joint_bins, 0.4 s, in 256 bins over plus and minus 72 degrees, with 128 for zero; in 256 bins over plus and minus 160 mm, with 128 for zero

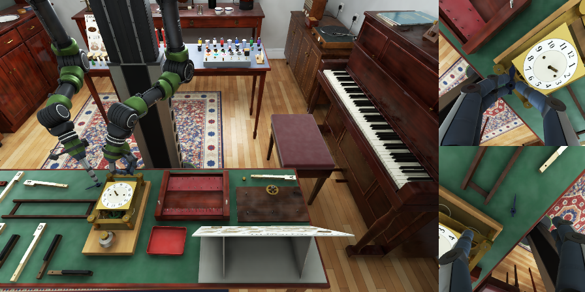R joints -10 -19 110 22 -58 142, 377 -134 936, -2 -3 -100, -74 -67 4, 126, tips 0 -75 145, 12 74 146, -12 74 146. L joints -26 -10 105 11 -59 161, 410 41 956, -3 3 -100, 74 -67 -4, 9, tips 0 14 145, 12 -12 146, -12 -12 146. Torso joints 817. Base. Camera 980 401 1655, -71 0 -71, 1 100 -1

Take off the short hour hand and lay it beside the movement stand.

124 136 126 133 118 121 255 128 128 128 128 128 128 128 128 128 129 112 126 138 143 110 0 128 128 128 128 129 128 128 128 128 128 128 128 128
